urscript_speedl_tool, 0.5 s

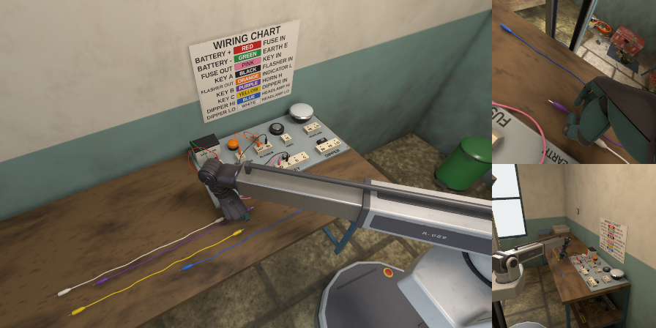R -45 811 463, 5 94 34, 53 27 -81, 4, tips 18 31 104, 18 65 105, 6 36 86, -8 31 78, -18 32 70. Base. Camera 841, -2 76 65, 100 3 0

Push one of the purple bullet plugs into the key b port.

speedl(in_tool([-0.004, 0.003, 0.006, 0.00, 0.02, -0.01]), a=5)
rq_move(243)
set_thumb([0.000, 0.000, 0.000])
set_index([0.000, 0.000, 0.000])
set_middle([0.000, 0.000, 0.000])
set_ring([0.000, 0.000, 0.000])
set_little([0.000, 0.000, 0.000])
set_base([0.000, 0.000, 0.000])
